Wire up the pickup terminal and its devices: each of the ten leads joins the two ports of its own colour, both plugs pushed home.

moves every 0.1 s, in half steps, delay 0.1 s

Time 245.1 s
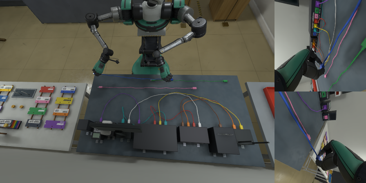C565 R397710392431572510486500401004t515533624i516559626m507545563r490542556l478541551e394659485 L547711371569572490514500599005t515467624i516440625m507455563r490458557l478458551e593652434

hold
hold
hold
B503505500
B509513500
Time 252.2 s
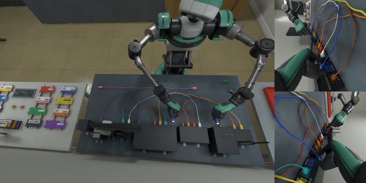C565 R544711297496572431600500493004t515533624i515560626m507545564r490543557l478542551e483662402 L615713292495572431600500493005t515467624i516440625m507455563r490457556l478458551e685662392

R491548494503500496500e505526497 L491544494506498501500
R491542492503500496500e507524495 L493540493
R493530491e509520493 L495530491504500503500
R498518489500500498500e509516493 L496518489
R499506492 L499506492
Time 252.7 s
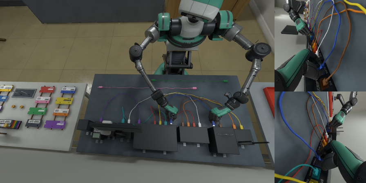C565 R543722295498573432600497493004t515533624i515560626m507545564r490543557l478542551e484669401 L613723290495575434600502494005t515467624i516440625m507455563r490457556l478458551e681668389

R499502494 L499502494
hold
hold
hold
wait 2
R502498500500498500500
